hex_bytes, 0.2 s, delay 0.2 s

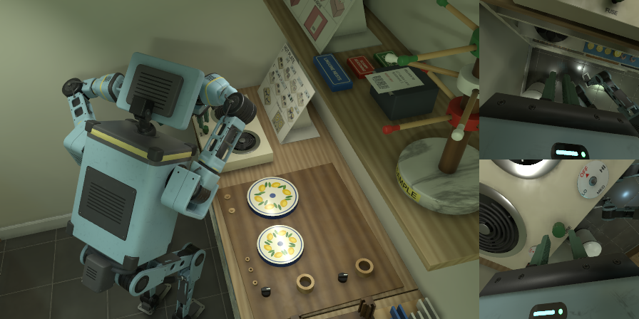R -233 1295 1548, 1 100 1, -46 1 -89, 36. L -435 1304 1583, 33 94 8, 25 -1 -97, 14. Base. Camera 1420, -4 70 71, 100 6 0

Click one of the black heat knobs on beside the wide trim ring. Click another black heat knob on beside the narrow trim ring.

7B07DD7EF84885B516ABE800800800800800800DF8800800800
